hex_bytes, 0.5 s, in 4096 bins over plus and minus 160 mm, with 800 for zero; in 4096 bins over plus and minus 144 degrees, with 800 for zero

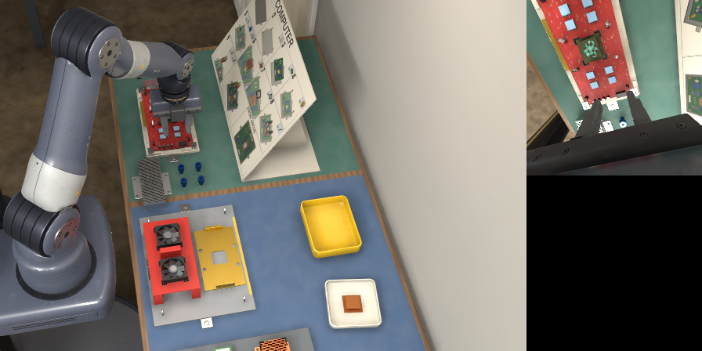R -124 1382 1157, 0 100 0, 98 0 21, 42. Base. Camera 2269, 5 80 60, 100 -6 0

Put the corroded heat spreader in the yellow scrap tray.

C0C75E8E78008008009E7800800800
